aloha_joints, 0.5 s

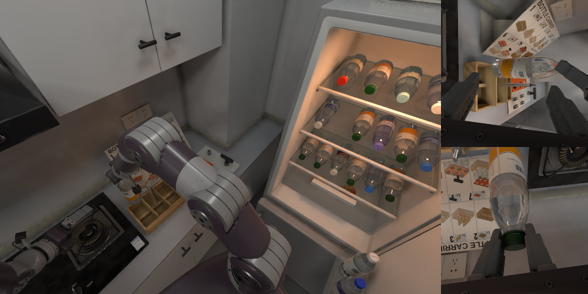R joints -19 41 16 85 24 -3 -25, 625 4 1119, 61 19 -77, -33 94 -2, 31. L joints 21 40 39 87 -76 -60 -100, 540 170 1079, 61 -67 -43, -6 -57 82, 94. Torso joints 886. Base. Head -36 46. Camera 10 -46 1763, 56 -41 -72, -59 -81 0
[0.362, 0.690, 0.676, 1.522, -1.324, -1.049, -1.741, 1.00, -0.336, 0.724, 0.274, 1.485, 0.421, -0.046, -0.437, 0.33, 0.886, 0.000, 0.000, 0.000, -0.629, 0.803]

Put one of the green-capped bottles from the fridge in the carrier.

[0.362, 0.689, 0.676, 1.523, -1.324, -1.049, -1.742, 1.00, -0.336, 0.607, 0.606, 1.241, 0.414, 0.031, -0.404, 0.22, 0.886, 0.000, 0.000, 0.000, -0.627, 0.803]
